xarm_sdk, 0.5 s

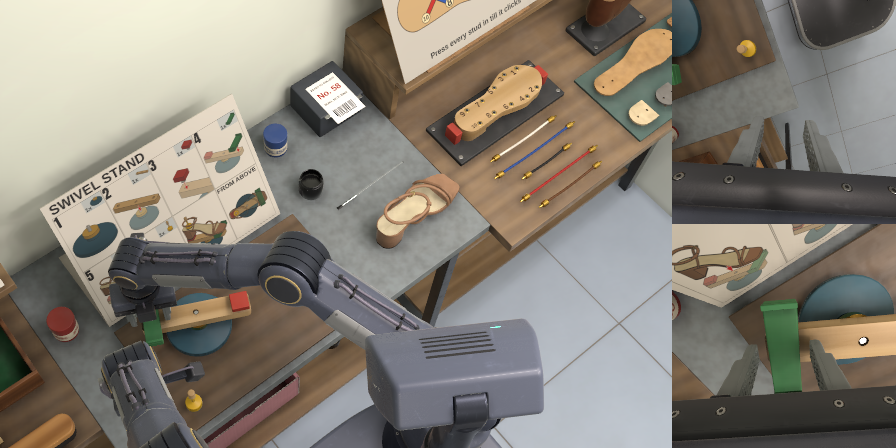R 576 100 895, 0 0 -100, -42 -91 0, 52. L 369 214 1022, 0 0 -100, -91 42 0, 40. Base. Camera -161 325 2590, 35 -32 -88, -62 -78 4
right.set_servo_cartesian([575.5, 100.3, 894.9, -179.8, 0.2, -25.1])
right.set_gripper_position(399)
left.set_servo_cartesian([369.1, 213.9, 1021.7, -180.0, -0.1, -114.9])
left.set_gripper_position(312)
base.move(0.0, 0.0, 0.0)

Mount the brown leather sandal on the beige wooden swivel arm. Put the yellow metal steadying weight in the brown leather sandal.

right.set_servo_cartesian([572.6, 77.2, 929.9, -179.4, 1.7, -27.9])
right.set_gripper_position(577)
left.set_servo_cartesian([369.1, 214.2, 1021.7, -180.0, -0.1, -114.9])
base.move(0.1, -0.1, 0.0)
